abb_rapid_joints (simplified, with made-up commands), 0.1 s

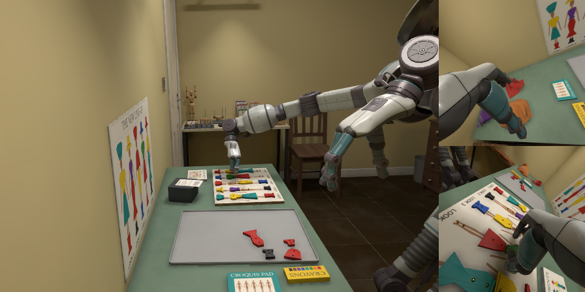R joints 89 62 -80 54 128 -80 -110, 695 -599 41, 5 3 -100, 0 100 3, 20, tips 24 30 133, 25 86 135, 9 55 93. L joints 105 94 -59 141 71 -86 66, 499 416 402, 2 1 -100, -94 -35 -3, 119, tips 22 14 152, 30 -130 154, 6 -130 154. Torso joints 460. Base. Camera 783 1053 645, -1 -96 -26, -100 1 -2
T_ROB_R: MoveAbsJ [89.2,62.3,-80.3,53.8,127.8,-79.7,-109.9], v10, fine, tool0;
T_ROB_R: g_MoveTo 19.6;
T_ROB_R: Set_thumb [24.2,30.2,133.3];
T_ROB_R: Set_index [25.5,85.8,135.3];
T_ROB_R: Set_middle [8.7,54.5,93.0];
T_ROB_L: MoveAbsJ [104.5,94.3,-59.5,140.6,70.6,-86.5,65.9], v10, fine, tool0;
T_ROB_L: g_MoveTo 119.0;
T_ROB_L: Set_thumb [21.6,13.6,151.9];
T_ROB_L: Set_index [29.9,-129.7,153.6];
T_ROB_L: Set_middle [5.8,-130.2,154.5];
Set_torso [459.6];
Set_base [0.0,0.0,0.0];

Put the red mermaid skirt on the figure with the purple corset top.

T_ROB_R: MoveAbsJ [89.7,65.4,-81.6,62.8,128.3,-73.4,-102.3], v400, fine, tool0;
T_ROB_R: Set_thumb [24.2,30.2,133.8];
T_ROB_R: Set_index [25.5,86.0,135.4];
T_ROB_R: Set_middle [8.7,54.4,92.8];
T_ROB_L: MoveAbsJ [104.5,94.4,-59.5,140.7,70.6,-86.4,65.8], v10, fine, tool0;
Set_base [0.0,-0.1,0.0];
